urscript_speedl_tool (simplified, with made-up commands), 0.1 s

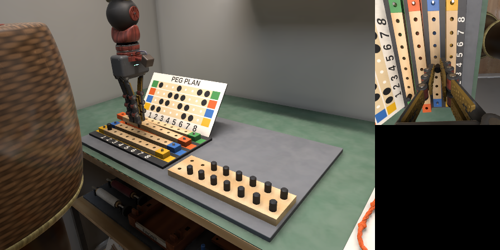R -163 293 783, 1 100 -1, -67 0 -75, 11. Camera 386, -2 39 92, 100 6 0

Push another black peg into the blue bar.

speedl(in_tool([-0.210, -0.018, 0.015, 0.00, 0.00, 0.00]), a=5)
rq_move(254)
